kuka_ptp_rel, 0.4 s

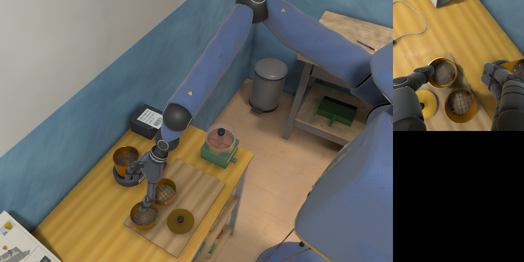R joints 111 -7 -114 100 -40 -4 -135, 645 401 945, 21 43 -88, 90 -43 1, 112, tips 0 -68 177, 15 67 178, -15 66 178. Torso joints 664. Camera 85 732 1999, 42 -49 -76, -75 -66 0

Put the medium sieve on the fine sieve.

PTP_REL {A1 -1.24, A2 -1.14, A3 -0.65, A4 0.14, A5 0.58, A6 -1.42, A7 -0.43}
GRIP(112.4)
